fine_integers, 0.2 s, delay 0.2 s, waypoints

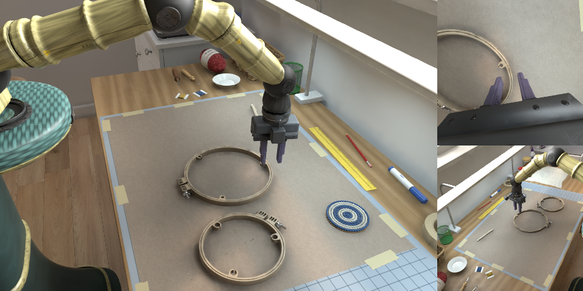R 667 -100 803, 0 1 -100, 97 -24 0, 32. Camera 270 -787 1394, 28 77 -58, 94 -34 0
66664,-9968,80274,-24670,-19363,-18,3234

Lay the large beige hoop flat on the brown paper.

66591,-9998,77196,-24793,-19196,-70,3234
